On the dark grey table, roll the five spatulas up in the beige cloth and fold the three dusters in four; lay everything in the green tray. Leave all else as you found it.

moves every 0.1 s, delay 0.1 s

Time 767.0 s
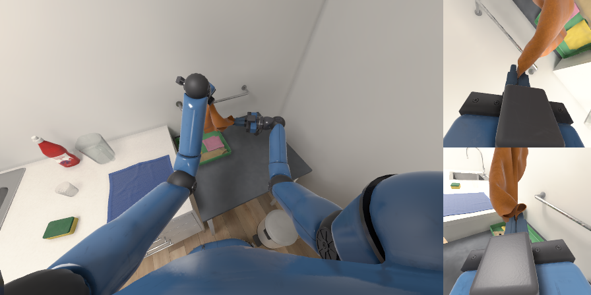C552 R513630397402510517512466593005e559636309 L484600399503567574438559449006e467619305 E490552

R503485505506502487500 L493514495502497489500
R503486505506502487500 L493514495502497489500
R503486505506502486500 L494513495502497489500
R503485505506502486500 L493513495502497489500
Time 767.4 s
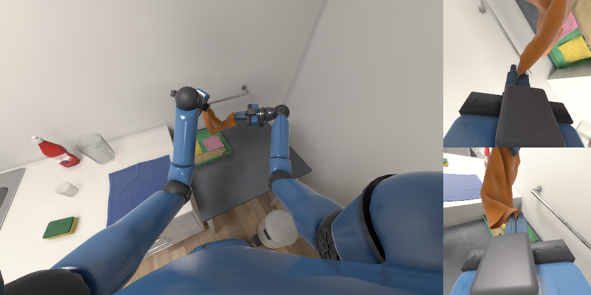C552 R514624400407528521507456590005e559634312 L481606397511564576451570448006e462626300 E490552

R504485505506502487500 L493514495502496489500
R503485506506502487500 L493513496502497489500
R502488504505501489500 L494510497502498491500
R502492503503501493500 L496507497502498494500
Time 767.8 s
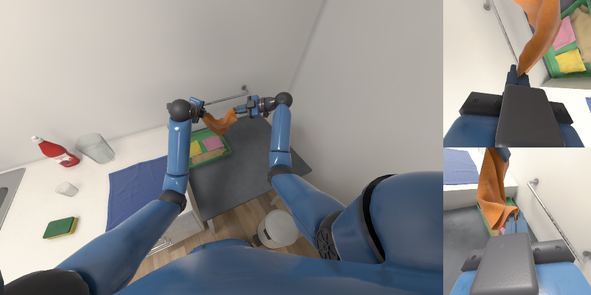C552 R516617402415544527500447585005e559630316 L477612395517559579466579448006e457633294 E490552

R502496501501501496500 L499504498501499497500
hold
hold
L500500500
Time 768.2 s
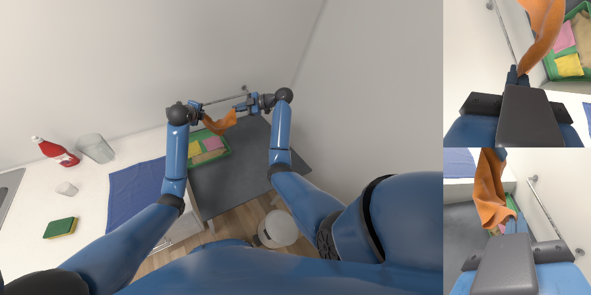C552 R516616403417549529498446584005e558629318 L477613395519557580470581449006e456635291 E490552

hold
hold
hold
R500499500
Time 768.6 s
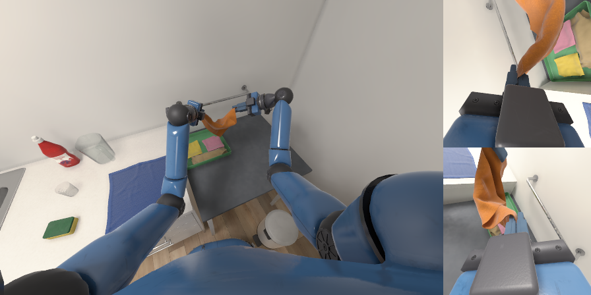C552 R516616403417549529498446584005e558629317 L477613395519557580470581449006e456635291 E490552

hold
hold
hold
hold
